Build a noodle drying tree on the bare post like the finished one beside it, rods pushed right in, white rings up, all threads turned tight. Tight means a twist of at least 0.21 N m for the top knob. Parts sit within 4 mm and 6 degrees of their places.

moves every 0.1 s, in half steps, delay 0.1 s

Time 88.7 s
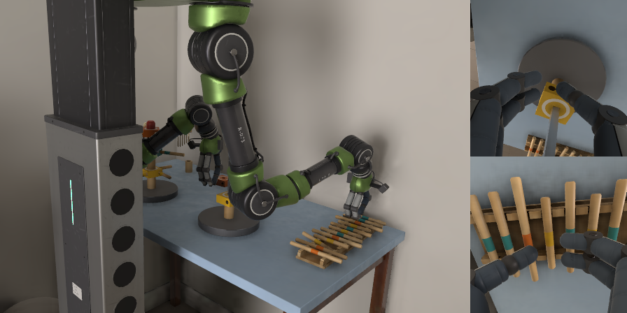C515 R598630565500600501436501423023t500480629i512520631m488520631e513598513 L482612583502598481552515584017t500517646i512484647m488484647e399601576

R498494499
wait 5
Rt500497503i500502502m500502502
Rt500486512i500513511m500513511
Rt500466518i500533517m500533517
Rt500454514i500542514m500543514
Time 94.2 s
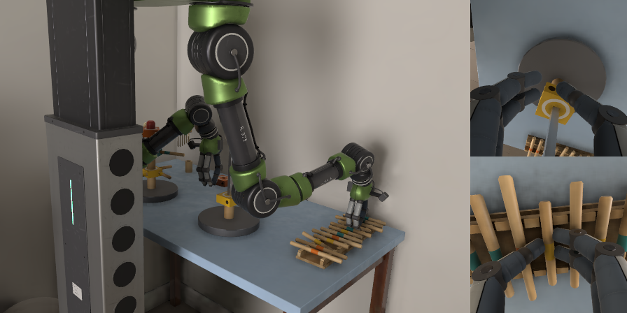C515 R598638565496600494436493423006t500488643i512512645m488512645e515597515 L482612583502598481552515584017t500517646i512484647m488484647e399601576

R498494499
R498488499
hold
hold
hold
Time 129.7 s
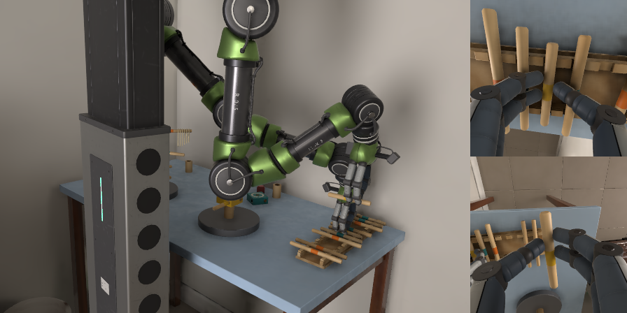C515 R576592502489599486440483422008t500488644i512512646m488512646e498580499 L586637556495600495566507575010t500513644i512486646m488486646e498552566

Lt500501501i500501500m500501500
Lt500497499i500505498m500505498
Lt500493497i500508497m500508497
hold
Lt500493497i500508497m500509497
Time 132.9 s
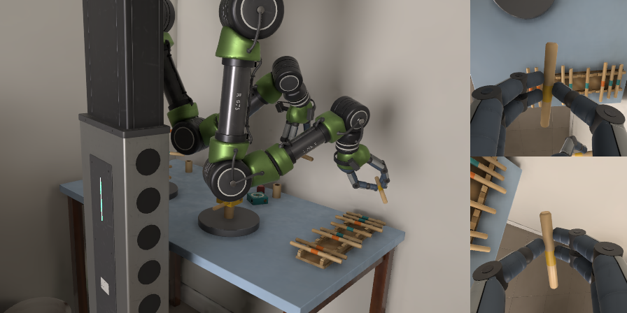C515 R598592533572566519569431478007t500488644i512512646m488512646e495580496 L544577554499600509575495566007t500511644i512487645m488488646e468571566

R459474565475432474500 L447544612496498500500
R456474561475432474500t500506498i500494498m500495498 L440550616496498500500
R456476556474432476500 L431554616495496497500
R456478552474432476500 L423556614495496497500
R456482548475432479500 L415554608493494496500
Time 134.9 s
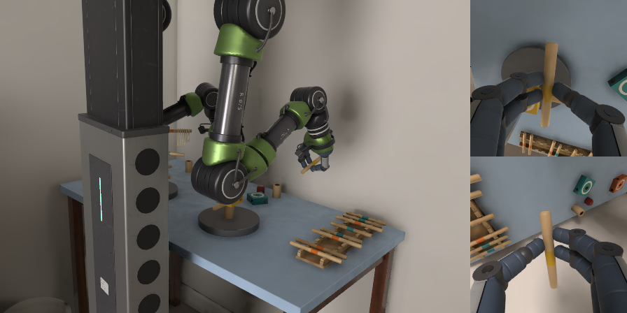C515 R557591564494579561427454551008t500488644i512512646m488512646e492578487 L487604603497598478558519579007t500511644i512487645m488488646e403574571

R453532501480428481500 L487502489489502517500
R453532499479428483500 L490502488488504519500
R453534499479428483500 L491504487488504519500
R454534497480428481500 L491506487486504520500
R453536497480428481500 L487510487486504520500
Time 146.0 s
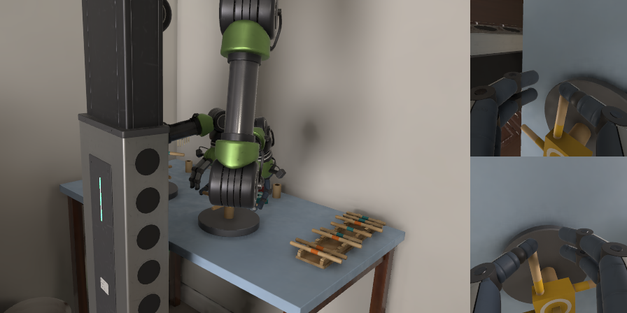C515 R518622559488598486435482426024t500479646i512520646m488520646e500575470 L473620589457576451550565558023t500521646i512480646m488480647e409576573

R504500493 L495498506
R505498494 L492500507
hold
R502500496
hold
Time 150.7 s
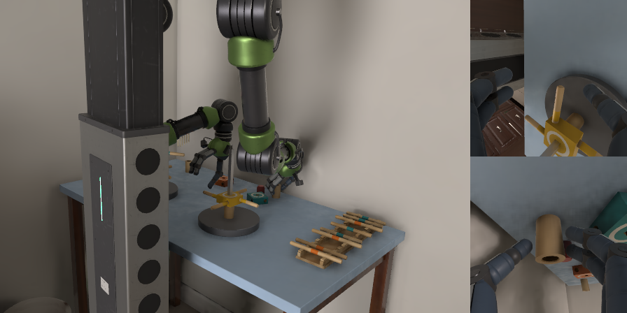C515 R543637643469585543419500442038t500472645i512527647m488528646e516574529 L475613595456576452551565556082t500550646i512451647m488451646e415578574

Ri500495500
Rt500504500i500496500m500496500
Rt500501500i500499500m500500501
Rt500511496i500492497m500493498
Rt500520492i500484495m500486496
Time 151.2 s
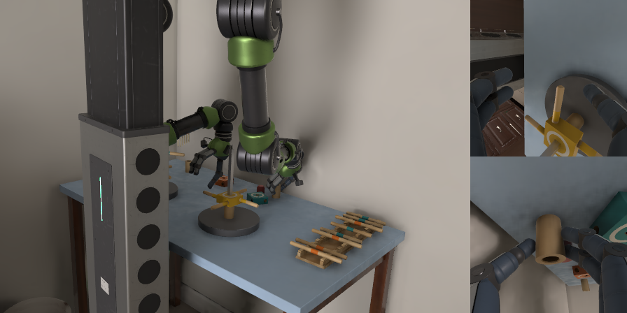C515 R543637643469585543419500442028t500477645i512522647m488523646e516574529 L475613595456576452551565556082t500550646i512451647m488451646e415578574

Rt500516494i500487496m500488496
Rt500513496i500487496m500490497
Rt500511496m500491497
Rt500511497i500488497m500492498
Rt500510497
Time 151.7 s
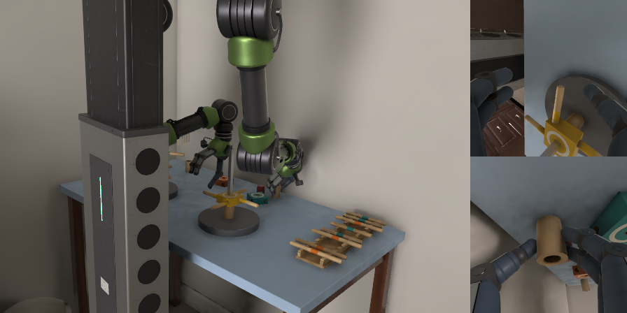C515 R543637643469585543419500442023t500480644i512521646m488521646e516574529 L475613595456576452551565556082t500550646i512451647m488451646e415578574

Ri500489497m500493498
Rt500509497i500490497
R501488498t500508497i500491497m500495498
R501468498t500508498m500495499
R499448497 L503496499501494498500
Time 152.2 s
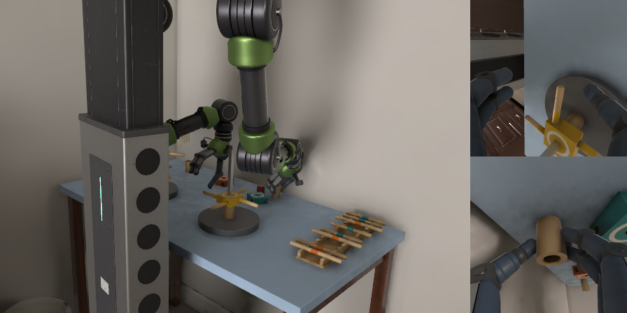C515 R543636643469585543419500442024t500480644i512521646m488521646e516574529 L475613595456576452551565556082t500550646i512451647m488451646e415578574

R498438499 L510492503502486496500
R496442500500504504500 L519488507504470491500
R493454501499508511500 L530482512506456487500
R489468504500516518500 L536480513507444486500
R486478506499522524500t500507498i500492498m500496499 L542480514505440485500
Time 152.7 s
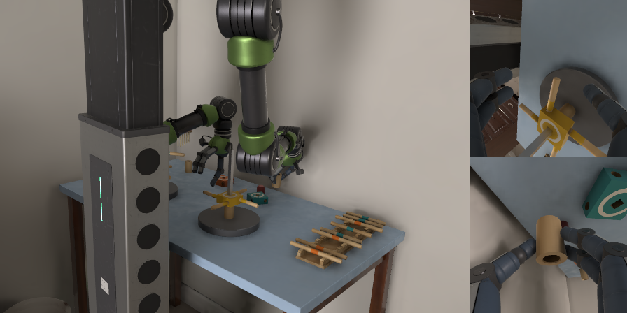C515 R543625643468584544417498444024t500480645i512521646m488521646e516575528 L479611597467579448545562565082t500550646i512451647m488451646e416578573

R483482507500528531500 L545484513504438487500
R480486508499534538500 L547488512503438486500
R480488508498538539500 L546492512502438487500
R481490511498540539500 L542496510498442490500
R484490510497536537500 L537496507497452492500
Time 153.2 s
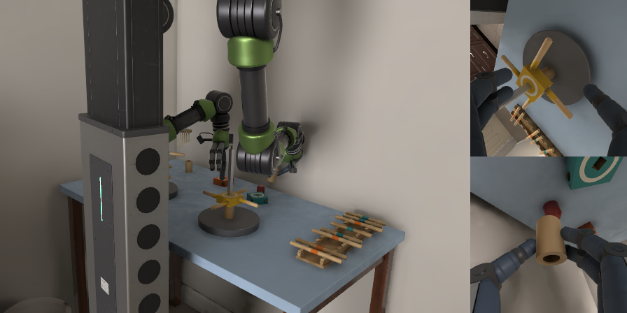C515 R539621645459576551410477463024t500479645i512521646m488521646e516574529 L489608600502582443516556581082t500550646i512451647m488451646e416578572

R489492508498530530500 L530498504498462495500
R493494505499522520500t500506498i500493498 L520500501500474496500
R495496502499512511500m500497499 L509500500499486497500
hold
R499498497t500507498 L501498498
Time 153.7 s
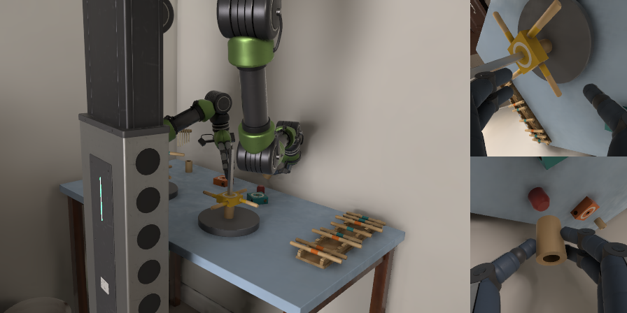C515 R537620648456568559411458482025t500479645i512521646m488521646e516574530 L496608601521581445496557582082t500550646i512451647m488451646e416578572

hold
Ri500492498m500495499
Rt500508498
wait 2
R499498497
Rt500506498m500496499
R499498497t500505498i500493498m500497499
hold
Ri500494498
Rt500507498i500493498m500496499 L499498497
R499490497t500508497i500492497m500495498e500492500 L499492497e500492500
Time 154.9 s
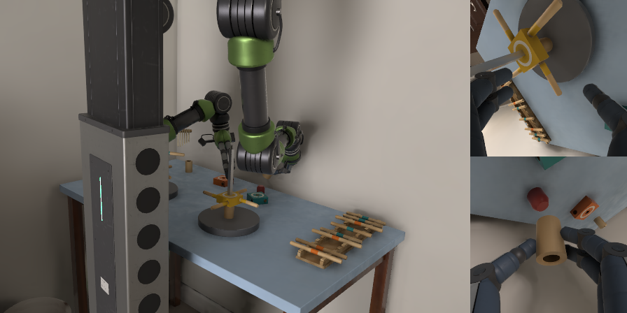C515 R537620647456568559411458482025t500479645i512521646m488521646e516574530 L496608601521581445496557582082t500550646i512451647m488451646e416578572

R499478497t500509497i500491497e500480500 L499480497e500480500
R499462497i500490497m500494498e500464500 L499464497e500464500
R499450497t500511497i500489497m500493498e500454500 L499450497e502454501
R499436497i500488497m500492498e501448503 L499436497e505450503
R499436497e501448503 L499436497e505450503
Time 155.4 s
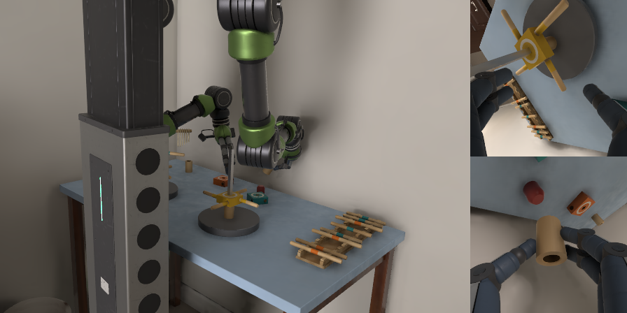C515 R537614647456567559411458482024t500480645i512521646m488520646e516569530 L496603601521581445496557582082t500550646i512451647m488451646e416573572

R498444499e501448503 L499444497e504450502
R500450500e501448503 L499450497e502450501
R500450500t500510497i500491497m500494499e500448500 L499450497e502450501
R499448497t500509497m500495499e500450500 L498450499e502450501
R499448497t500508498i500492498m500496499e500450500 L498450499e502450501
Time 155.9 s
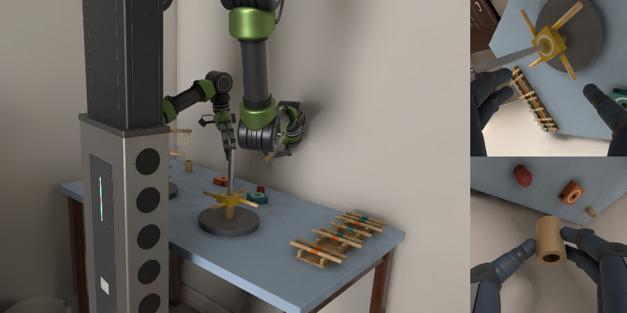C515 R537602648456568559411458482024t500480645i512521647m488520646e516558530 L496590601521581445496557582082t500550646i512451647m488451646e416562572

R499448497t500507498i500493498e500450500 L499450497e502450501
R499448497m500497499e500450500 L499450497e502450501
R499450497t500506499i500494498e500450500 L499450497e502450501
R499450497t500505499m500498499e500450500 L499450497e502450501
R499456497e500450500 L499456497e500450500
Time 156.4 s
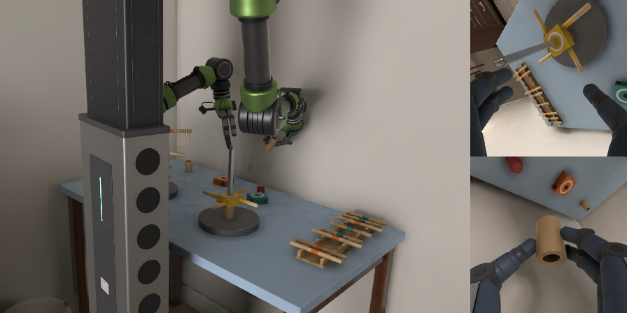C515 R537591647456568559411458482024t500479645i512521647m488521646e516547530 L496579601521581445496557582082t500550646i512451647m488451646e416551572

R499468497t500504498i500495498e500456500 L499468497e498456499
Rt500504499m500499500
hold
Rt500507498i500493498m500497499
Rt500509497i500491497m500495498
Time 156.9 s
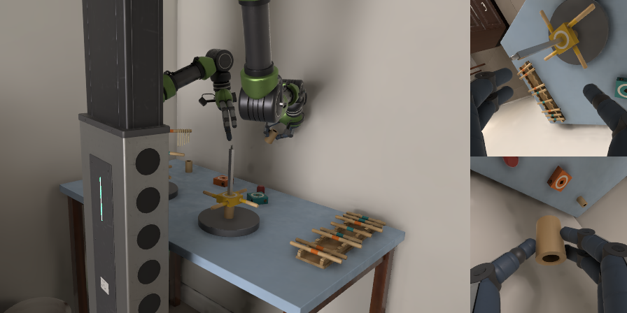C515 R537585647456568559411458482025t500479645i512521646m488521646e516539530 L496573601521581445496557582082t500550646i512451647m488451646e416543572

Ri500492498
Ri500491498m500495499
R498496499499502502500i500491497 L501498498500498500500
R496494503500510509500i500490497 L507500499498488499500
R495492506498522517500 L518500500496476498500
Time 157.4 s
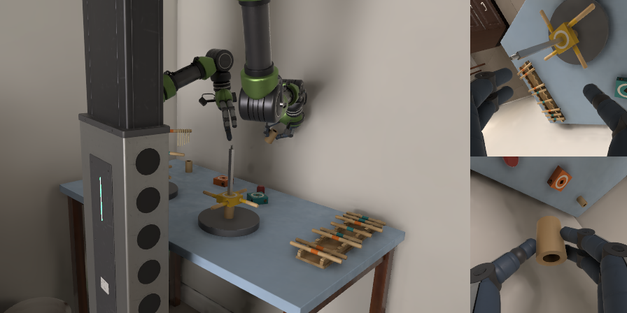C515 R537585647456567559411458483024t500480645i512521646m488520646e516539530 L496573601521581445496557582082t500550646i512451647m488451646e416543572

R493490510497534528500 L529502501493462496500
R492484512497544537500 L535504502489450495500
R491480513497552543500t500507498i500492498m500496499 L541506503484440496500
R491474513495556547500 L543508503479434496500
R491472513493558546500 L543508503477430497500
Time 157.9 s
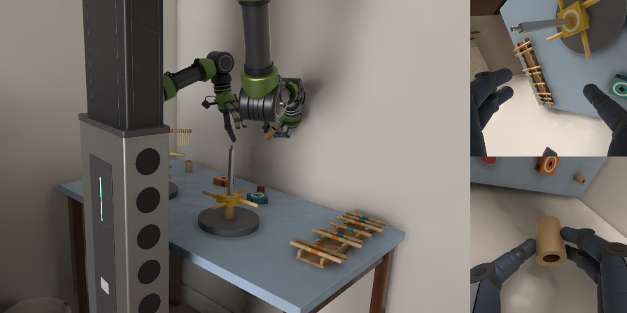C515 R535583650459559569421439506024t500479645i512521646m488520646e516539531 L503574602539576448474563574082t500550646i512451647m488451646e416543572

R494470513491556545500 L538510503476428499500
R496470509492556543500 L536514504474428503500
R497468505491554540500 L530516506473428505500
R496470503491552540500t500506498 L527520509470428505500
R496470500489550539500m500497499 L524522510470428507500
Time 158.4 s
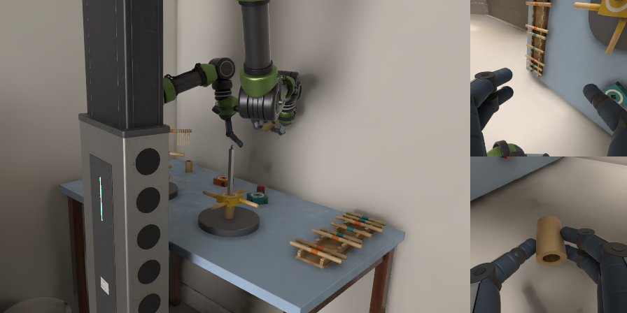C515 R534576653474552581455419537024t500479645i512521646m488520646e515539532 L512577603563568463443573538082t500550646i512451647m488451646e416543572

R497472496489548539500 L521526512471430508500
R501472494488548538500t500507498m500496499 L517528515471430510500
R502474492488548538500 L512530517471430510500
R504474491488546538500 L511532519471430510500
R505476489486546538500 L508536520471430508500
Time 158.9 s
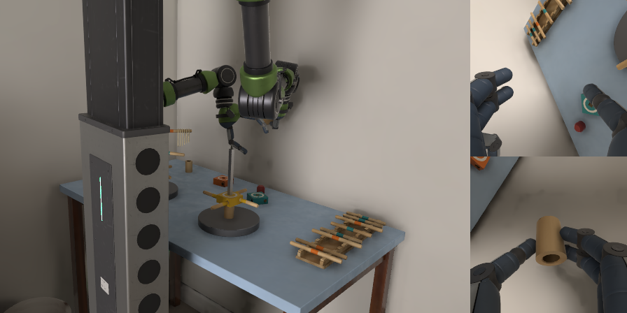C515 R535570653489554584497416554024t500479645i512521646m488520646e515538534 L517583607573567485432572486082t500550646i512451647m488451646e416543572

R509478487486544538500 L507536521471430508500
R510480485484544537500 L505538525471428508500
R510484485484544537500 L505538527470428507500
R512484484483544539500 L504538529470430507500
R512484484483542539500 L502538528470430507500
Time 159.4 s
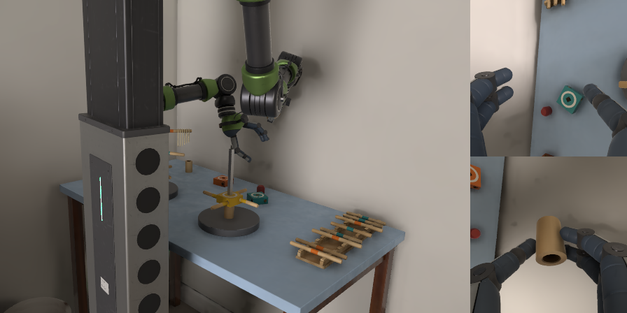C515 R537566651501562579539427556024t500479645i512521646m488520646e517537536 L519591613570571509449559438082t500550646i512451647m488451646e416543572

R513484482482542536500 L501538530470430507500
R512484484480542535500 L499540529470430507500
R512486481480542535500 L498538530468430506500
R512484481480542532500 L498538530468432506500
R510486480478542531500 L500538531467432508500
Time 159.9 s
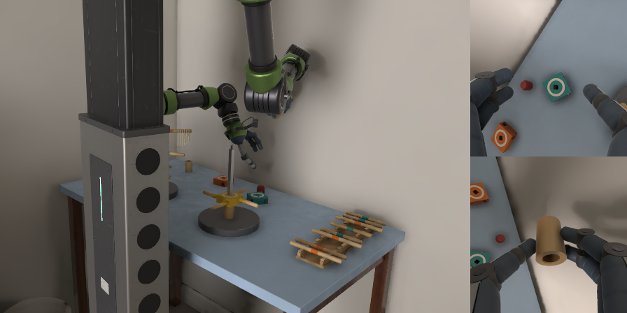C515 R540564647507573568574451546024t500479645i512521646m488520646e520535539 L519600620557578525488538408082t500550646i512451647m488451646e419544573

R505486480476542530500 L501538530466432510500
R504486479474544530500 L503536530465434512500
R500486478473544527500 L503532530463434511500
R496486476471546526500 L505530531462434513500
R491488473470546525500 L506528528461436512500
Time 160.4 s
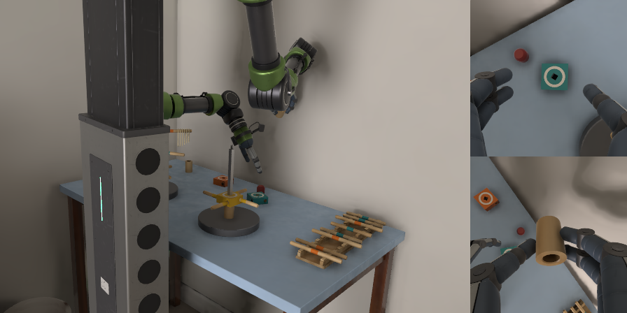C515 R541561643508586551594477525024t500479645i512521646m488520646e522533542 L519609628536589527535514407082t500550646i512451647m488451646e425545577

R487488471468546524500 L506526528460436514500
R483488467467546522500 L505522527460438514500
R479490461467546522500 L505520525459438515500
R475492456465546521500 L505518525457438514500
R471494450465544521500 L505514522457438514500
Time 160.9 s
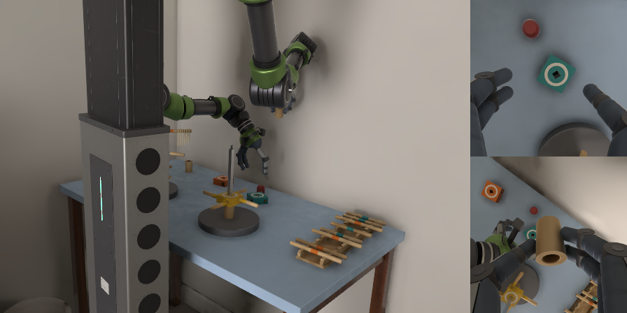C515 R539559636505596526600496493024t500479645i512521646m488520646e523532544 L520615634516598511574495433082t500550646i512451647m488451646e434545584

R467494446465542521500 L503514521457438514500
R464498437467542522500 L500514518458440513500
R462500432467542522500 L496514516456440512500
R460504424467540522500 L496514513456440512500
R457506416464540522500 L496516513455438509500
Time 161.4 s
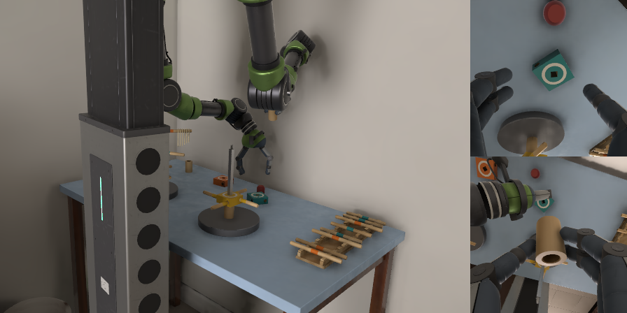C515 R531559624494600500592506461024t500479645i512521646m488520646e521534541 L520619638507598482597489477082t500550646i512451647m488451646e441545591

R450508404463542524500 L496520512455438509500
R446508393460544527500 L496522507458442508500
R442510387460544527500 L497526501465450507500
R446508393461542525500 L497526496473462505500
R453508410467536522500 L499526493483474503500
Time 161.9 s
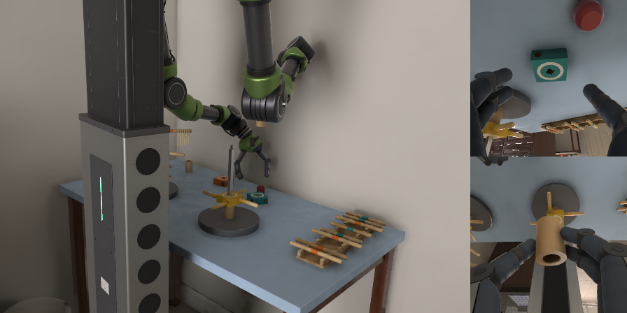C515 R520560603472593478573506432024t500479645i512521646m488520646e517540528 L520623640515588456597496524082t500550646i512451647m488451646e444544597

R464504433474528516500 L500520491490486502500
R479502461484516510500 L501512494
hold
L501500498
hold
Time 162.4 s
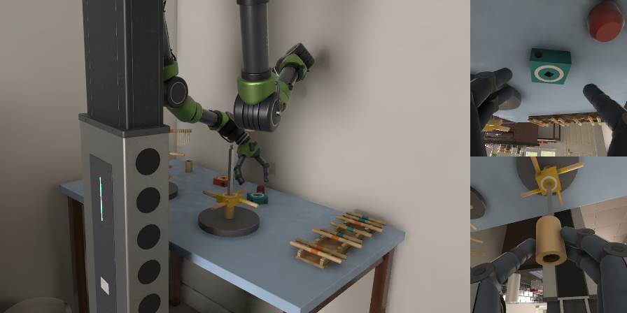C515 R513561589457585469558500419024t500479645i512521646m488520646e513543518 L520627639519585450593500536082t500550646i512451647m488451646e445543598

hold
L500508491
L504518484
L507528477
L510530476t500497499i500504500m500505500
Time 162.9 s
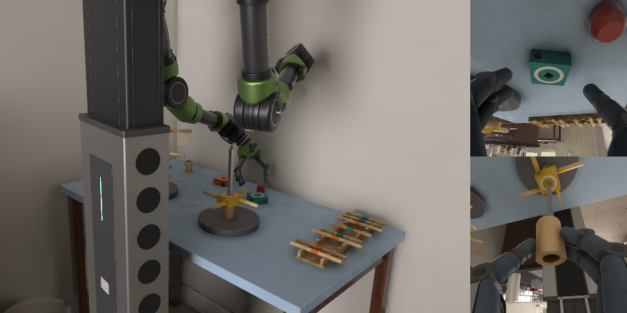C515 R513561589457585469558500419024t500479645i512521646m488520646e513543518 L520629638519585450593500535082t500550646i512451647m488451646e445543598

L510532476502498501500t500496499i500505500m500506500
L507534477t500496500i500505500
L508536475t500496500
L507534477t500487500i500509500m500509500
L505528480t500496500i500503500m500503500
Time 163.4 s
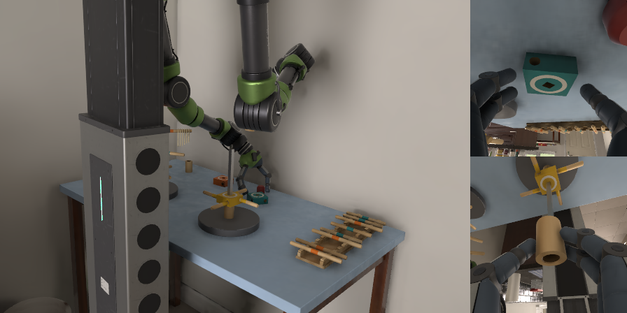C515 R513561589457585469558500419024t500479645i512521646m488520646e513543518 L522636633519585451593500536072t500545645i512456647m488456646e447543599

L503520486t500501500i500501500m500499500
L502510492i500497500
Lm500497500
hold
Lt500496500i500504500m500504500
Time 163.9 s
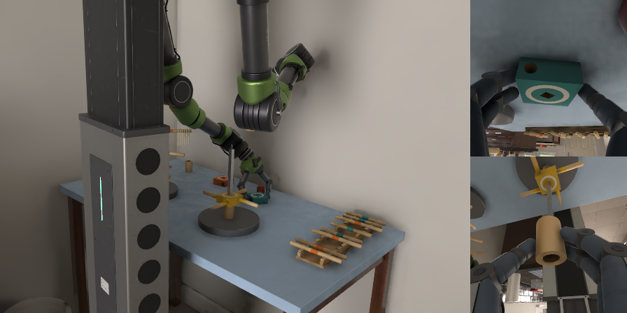C515 R513561589457585469558500419024t500479645i512521646m488520646e513543518 L523640631519585451593500536068t500543645i512458646m488458646e449542600

Lt500495500i500505500m500505500
Lt500495500m500505500
Lt500495500i500505500m500505500
Lt500495500i500505500m500505500
Lt500499500m500501500
Lt500494499m500504500
